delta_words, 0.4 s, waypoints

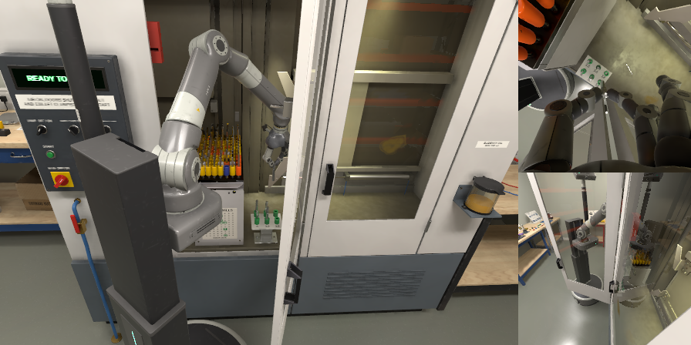R 94 672 1242, -6 98 17, 79 -6 61, 6, tips 0 -16 175, 30 96 176, 0 13 178, -30 95 177. Base. Camera 1717, 2 51 86, 100 -3 0

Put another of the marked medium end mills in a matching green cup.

R right 28 down 151 near 40 cw 6 tipright 1 close 6t500513495i500501500m500480491r500500500 B500500500
